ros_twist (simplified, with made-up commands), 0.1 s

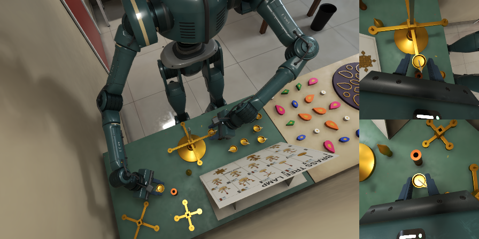R 533 -380 45, 27 47 -84, 87 -49 0, 32. L 406 -80 107, -20 -51 -84, -93 37 0, 44. Base. Camera 691 -263 913, -45 8 -89, 36 93 -9

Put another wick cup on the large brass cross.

right_twist: {linear: {x: -0.161, y: 0.086, z: 0.115}, angular: {x: -0.02, y: 0.00, z: -0.21}}
right_gripper: {position: 0.000}
left_twist: {linear: {x: 0.007, y: 0.025, z: 0.049}, angular: {x: 0.00, y: 0.00, z: 0.00}}
left_gripper: {position: 0.044}
cmd_vel: {linear: {x: 0.000, y: 0.000}, angular: {z: 0.00}}
